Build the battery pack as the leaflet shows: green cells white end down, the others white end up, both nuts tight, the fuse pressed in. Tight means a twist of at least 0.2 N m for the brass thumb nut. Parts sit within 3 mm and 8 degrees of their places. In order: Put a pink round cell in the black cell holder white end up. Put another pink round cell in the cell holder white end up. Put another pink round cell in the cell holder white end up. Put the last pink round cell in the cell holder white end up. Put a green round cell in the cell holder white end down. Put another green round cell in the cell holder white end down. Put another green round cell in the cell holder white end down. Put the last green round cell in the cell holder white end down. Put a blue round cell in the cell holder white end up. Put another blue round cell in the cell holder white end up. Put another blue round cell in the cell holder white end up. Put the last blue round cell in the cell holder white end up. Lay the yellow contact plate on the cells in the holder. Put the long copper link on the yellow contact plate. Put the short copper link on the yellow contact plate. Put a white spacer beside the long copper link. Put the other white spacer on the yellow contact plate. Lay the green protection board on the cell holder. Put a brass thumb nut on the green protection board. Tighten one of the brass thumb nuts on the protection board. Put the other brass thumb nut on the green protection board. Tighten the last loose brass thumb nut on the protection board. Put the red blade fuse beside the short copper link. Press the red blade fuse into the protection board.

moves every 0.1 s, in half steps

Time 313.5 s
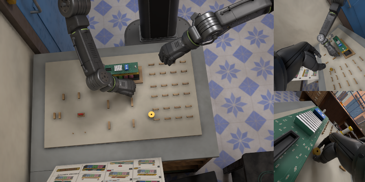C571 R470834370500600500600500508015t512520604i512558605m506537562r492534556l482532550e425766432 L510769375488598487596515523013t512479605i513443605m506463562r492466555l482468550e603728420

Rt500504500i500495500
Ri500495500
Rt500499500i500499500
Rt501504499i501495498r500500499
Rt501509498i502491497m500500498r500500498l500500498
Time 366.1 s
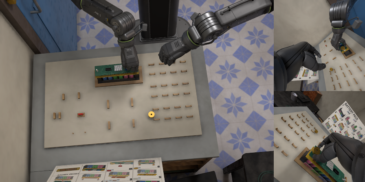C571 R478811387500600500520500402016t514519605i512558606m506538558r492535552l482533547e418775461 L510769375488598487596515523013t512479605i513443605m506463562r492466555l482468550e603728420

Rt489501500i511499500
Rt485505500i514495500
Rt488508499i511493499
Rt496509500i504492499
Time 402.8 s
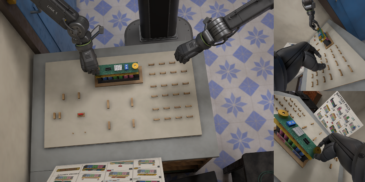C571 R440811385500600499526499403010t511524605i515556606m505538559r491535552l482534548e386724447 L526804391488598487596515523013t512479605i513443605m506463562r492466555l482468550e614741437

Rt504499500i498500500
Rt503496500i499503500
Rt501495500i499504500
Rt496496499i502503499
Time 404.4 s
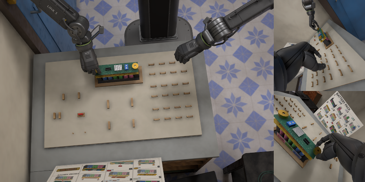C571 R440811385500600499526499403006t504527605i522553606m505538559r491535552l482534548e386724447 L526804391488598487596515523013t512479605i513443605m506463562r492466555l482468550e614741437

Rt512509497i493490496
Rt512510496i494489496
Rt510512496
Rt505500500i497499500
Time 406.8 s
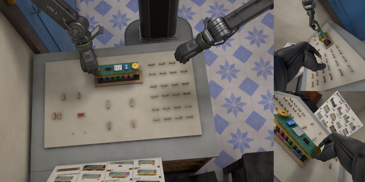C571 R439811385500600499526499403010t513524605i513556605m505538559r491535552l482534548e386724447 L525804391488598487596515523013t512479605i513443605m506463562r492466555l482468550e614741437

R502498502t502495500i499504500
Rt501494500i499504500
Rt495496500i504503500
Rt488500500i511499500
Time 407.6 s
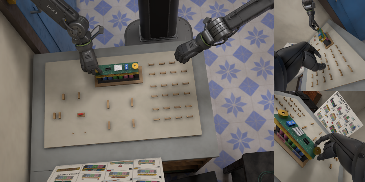C571 R439811385500600499526499403005t498527605i528552605m505538559r491535552l482534548e386724447 L526804391488598487596515523013t512479605i513443605m506463562r492466555l482468550e614741437

Rt509512499i493488497
Rt510507500
hold
Rt510506499i495492497
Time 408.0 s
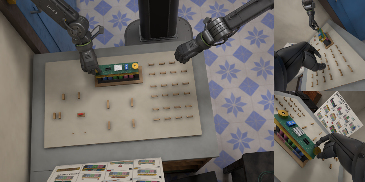C571 R440811385500600499526499403002t502529605i525551606m505538559r491535552l482534548e386724447 L526804391488598487596515523013t512479605i513443605m506463562r492466555l482468550e614741437

Rt511506498i494492496
Ri493492496
Rt512507497i493491496
Rt512509497i493490497
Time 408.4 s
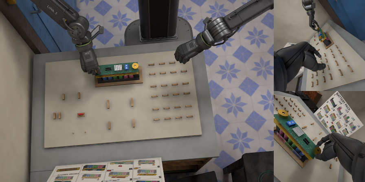C571 R440811384500600499526499403008t507525605i519554605m505538559r491535552l482534548e386724447 L526804391488598487596515523013t512479605i513443605m506463562r492466555l482468550e614741437

Rt511510496i494489496
Rt509512496
Rt505499500i497500500
Rt503497500i499503500
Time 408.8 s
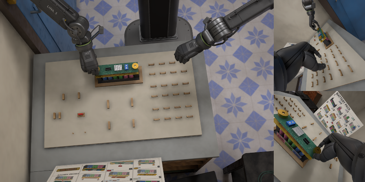C571 R439811385500600499526499403011t514523605i513556605m505538559r491535552l482534548e386724447 L526804391488598487596515523013t512479605i513443605m506463562r492466555l482468550e614741437

Rt502495500i499505500
Rt498496500i502503500
Rt490499500i508501500
Rt485504500i514496500
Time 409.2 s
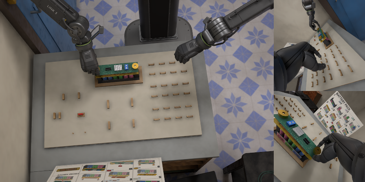C571 R439811385500600499526499403017t510519605i517560606m505538559r491535552l482534548e386724447 L526804391488598487596515523013t512479605i513443605m506463562r492466555l482468550e614741437

Rt484508500i514493500
Rt491509499i508492499
Rt500510499i500490498
Rt508512499i494488497
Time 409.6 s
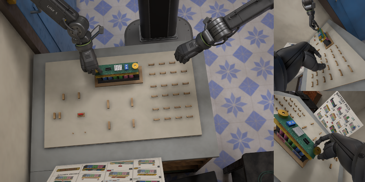C571 R440811385500600499526499403003t499529604i528551605m505538559r491535552l482534548e386724447 L526804391488598487596515523013t512479605i513443605m506463562r492466555l482468550e614741437

Rt510511499i493488497
Rt510506500i494491498
Rt510506499i494492497
Rt511506498i493492496
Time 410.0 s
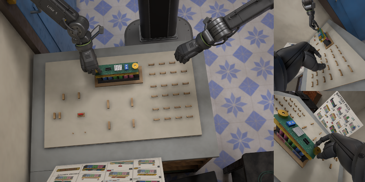C571 R440811385500600499526499403003t502529605i525551606m505538559r491535552l482534548e386724447 L526804391488598487596515523013t512479605i513443605m506463562r492466555l482468550e614741437

Rt511506498i492492496
Rt512507497i492491496
Rt512509497i493490496
Rt511511496i494489496
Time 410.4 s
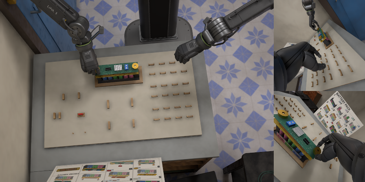C571 R440811384500600499526499403010t508524605i516556606m505538559r491535552l482534548e386724447 L526804391488598487596515523013t512479605i513443605m506463562r492466555l482468550e614741437

Rt510512497i497488497
hold
Rt504498500i499501500
Rt503495500i499504500
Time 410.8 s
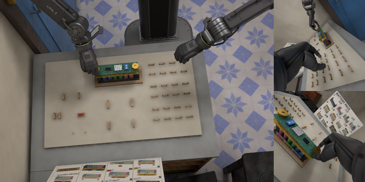C571 R439811385500600499526499403011t514523605i513557606m505538559r491535552l482534548e386724447 L525804391488598487596515523013t512479605i513443605m506463562r492466555l482468550e614741437

Rt501495500
Rt494497500i505502500
Rt487502500i512498500
Rt483506500i515494500
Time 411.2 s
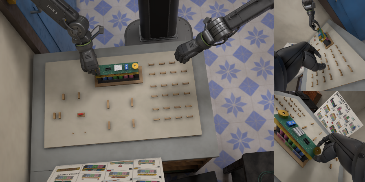C571 R440811385500600499526499403016t506520605i520559606m505538559r491535552l482534548e386724447 L526804391488598487596515523013t512479605i513443605m506463562r492466555l482468550e614741437

Rt488508499i511492499
Rt497509500i504491499
Rt505511499i496489498
Rt510512499i493488497
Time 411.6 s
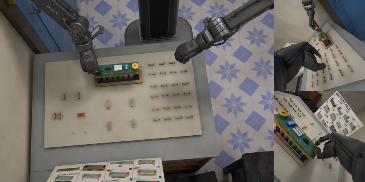C571 R440811385500600499526499403002t500529605i527550605m505538559r491535552l482534548e386724447 L526804391488598487596515523013t512479605i513443605m506463562r492466555l482468550e614741437

Rt510507499i493491497
Ri494492497
Rt511506499i494492497
Rt510507498i493492496
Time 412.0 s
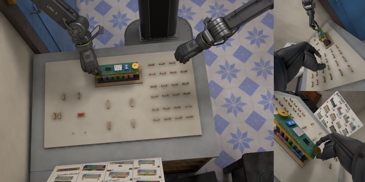C571 R440811385500600499526499403005t503528605i524552606m505538559r491535552l482534548e386724447 L526804391488598487596515523013t512479605i513443605m506463562r492466555l482468550e614741437

Rt511507497
Rt511508497i493491496
Rt511510496i494490496
hold
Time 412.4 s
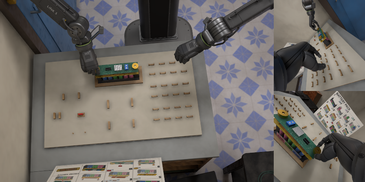C571 R439811384500600499526499403010t511524605i516555605m505538559r491535552l482534548e386724447 L526804391488598487596515523013t512479605i513443605m506463562r492466555l482468550e614741437

Rt507512496i497488497
Rt503499500i497501500
Rt502496500i498504500
R502498502t501495500i499504500
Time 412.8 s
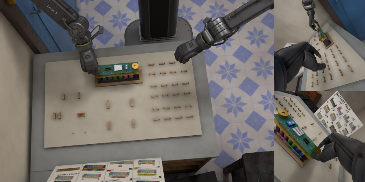C571 R440811385500600499526499403014t515522604i512558605m505538559r491535552l482534548e386724447 L526804391488598487596515523013t512479605i513443605m506463562r492466555l482468550e614741437

Rt497496500i503503500
Rt489499500i509500500
Rt484504500i515495500
Rt485508500i514493500
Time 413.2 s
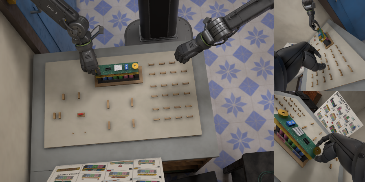C571 R439811385500600499526499403014t503521605i524558606m505538559r491535552l482534548e386724447 L526804391488598487596515523013t512479605i513443605m506463562r492466555l482468550e614741437

Rt493509500i507492500
Rt502511499i498490498
Rt509512499i493488497
Rt511508499
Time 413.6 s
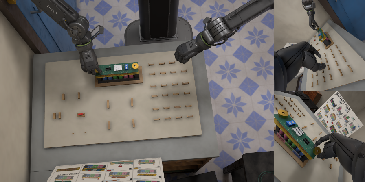C571 R440811385500600499526499403001t501530605i526550605m505538559r491535552l482534548e386724447 L526804391488598487596515523013t512479605i513443605m506463562r492466555l482468550e614741437

Ri494492497
Rt510505499
Rt510506499i493492497
Rt511506498
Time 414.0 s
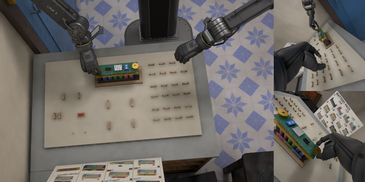C571 R440811384500600499526499403005t503527605i523553606m505538559r491535552l482534548e386724447 L526804391488598487596515523013t512479605i513443605m506463562r492466555l482468550e614741437

Rt511508497i493491496
Rt512509496i494490496
Rt511510496i494490496
Rt510511496
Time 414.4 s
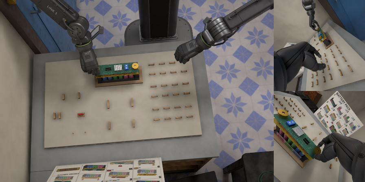C571 R439811384500600499526499403010t511524604i515556606m505538559r491535552l482534548e386724447 L526804391488598487596515523013t512479605i513443605m506463562r492466555l482468550e614741437

Rt505500500i496500500
Rt503498500i498502500
Rt502495500i499505500
Rt499496500i500503500
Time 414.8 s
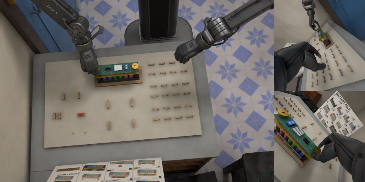C571 R439811385500600499526499403014t515521604i512558606m505538559r491535552l482534548e386724447 L526804391488598487596515523013t512479605i513443605m506463562r492466555l482468550e614741437

Rt492498500i506502500
Rt486503500i513497500
Rt484507500i516493500
Rt489508500i510492500
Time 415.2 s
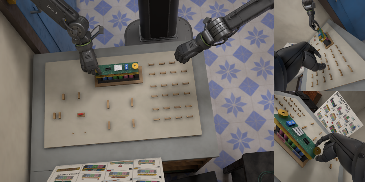C571 R439811385500600499526499403012t500523605i527556606m505538559r491535552l482534548e386724447 L526804391488598487596515523013t512479605i513443605m506463562r492466555l482468550e614741437

Rt498510500i501491499
Rt507512499i495489497
Rt510512498i493488496
Rt510506499i494491497
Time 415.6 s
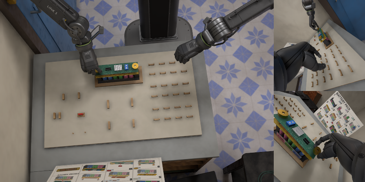C571 R439811385500600499526499403002t500530605i527551605m505538559r491535552l482534548e386724447 L526804391488598487596515523013t512479605i513443605m506463562r492466555l482468550e614741437

Rt510506499i494491497
Rt510506499i493492497
Rt511507498i493492496
Rt512507497i493491496
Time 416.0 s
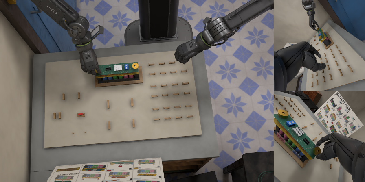C571 R440811385500600499526499403006t503527605i523553606m505538559r491535552l482534548e386724447 L526804391488598487596515523013t512479605i513443605m506463562r492466555l482468550e614741437

Rt512509497i493490496
Rt511510496i493489496
Rt510511496
Ri498488497
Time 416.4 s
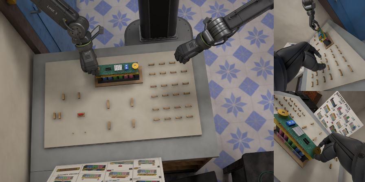C571 R439811384500600499526499403011t512523604i513556605m505538559r491535552l482534548e386724447 L526804391488598487596515523013t512479605i513443605m506463562r492466555l482468550e614741437

Rt504499500i499501500
Rt503496500i499504500
Rt501495500i499504500
Rt496497500i504502500
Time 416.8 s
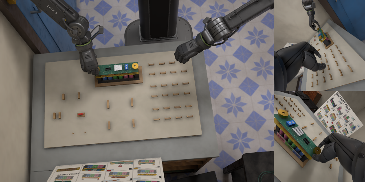C571 R439811385500600499526499403017t515519604i512560606m505538559r491535552l482534548e386724447 L526804391488598487596515523013t512479605i513443605m506463562r492466555l482468550e614741437

Rt488501500i511499500
Rt484506500i515495500
Rt485508500i512493500
Rt495509500i505491499
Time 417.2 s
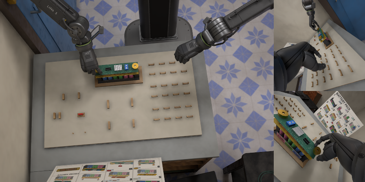C571 R439811385500600499526499403010t498524605i528555606m505538559r491535552l482534548e386724447 L526804391488598487596515523013t512479605i513443605m506463562r492466555l482468550e614741437

Rt504511499i497489498
Rt510512499i493488497
Rt510507499
hold
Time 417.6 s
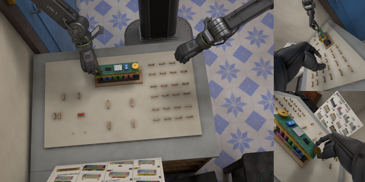C571 R440811385500600499526499403002t501529604i526551606m505538559r491535552l482534548e386724447 L526804391488598487596515523013t512479605i513443605m506463562r492466555l482468550e614741437

Rt510506499i494492497
Rt510506498i493492496
Rt511507498i492492496
Rt511508497i493491496
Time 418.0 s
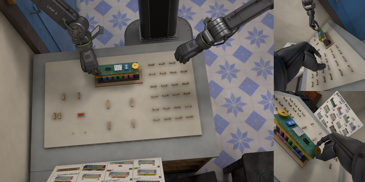C571 R440811384500600499526499403008t506526605i520554606m505538559r491535552l482534548e386724447 L526804391488598487596515523013t512479605i513443605m506463562r492466555l482468550e614741437

Rt511509497i494490497
Rt510511496i495489496
hold
Rt504499500i497500500
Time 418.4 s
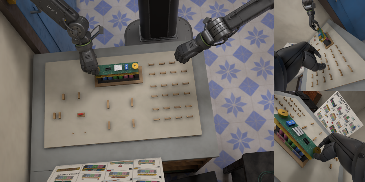C571 R439811385500600499526499403010t514524605i513556605m505538559r491535552l482534548e386724447 L525804391488598487596515523013t512479605i513443605m506463562r492466555l482468550e614741437

Rt502496500i499503500
Rt501495500i499504500
Rt498496500i502503500
R502500502t491499500i508501500
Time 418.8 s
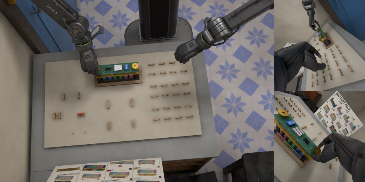C571 R440811385500600499526499403017t514519605i513560606m505538559r491535552l482534548e386724447 L526804391488598487596515523013t512479605i513443605m506463562r492466555l482468550e614741437

Rt485503500i514497500
Rt484507500i514493500
Rt491509500i508492500
Rt500511499i500490498
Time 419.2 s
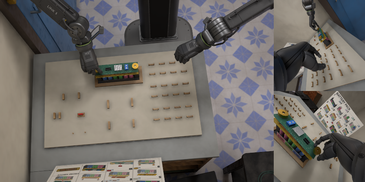C571 R440811385500600499526499403007t498526605i528553606m505538559r491535552l482534548e386724447 L526804391488598487596515523013t512479605i513443605m506463562r492466555l482468550e614741437

Rt508512499i494488497
Rt510511498i493488496
Rt510505500i494492498
Rt510505499i494492497
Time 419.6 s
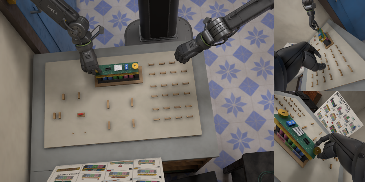C571 R440811385500600499526499403002t501529605i525551605m505538559r491535552l482534548e386724447 L526804391488598487596515523013t512479605i513443605m506463562r492466555l482468550e614741437

Rt511505499i494492497
Rt511506498i493492496
Rt511507497i493492496
Rt512509497i493491496
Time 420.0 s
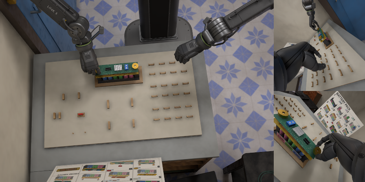C571 R440811384500600499526499403008t505526605i520554605m505538559r491535552l482534548e386724447 L526804391488598487596515523013t512479605i513443605m506463562r492466555l482468550e614741437

Ri494490497
Rt510511497
Rt508512496
Rt504498500i499501500
